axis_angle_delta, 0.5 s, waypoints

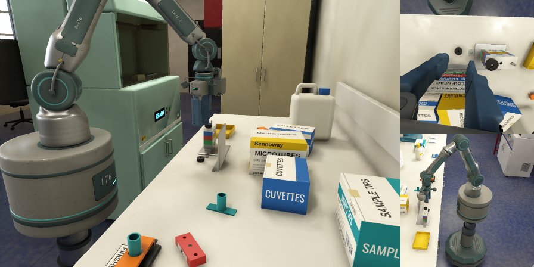R 467 178 145, 0 0 -100, 34 94 0, 39. Camera 626 -776 399, -17 94 -30, 98 18 -1

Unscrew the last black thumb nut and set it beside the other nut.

position: 2.1 4.6 0.6; rotation: 0.00 -0.01 -1.00 68.4
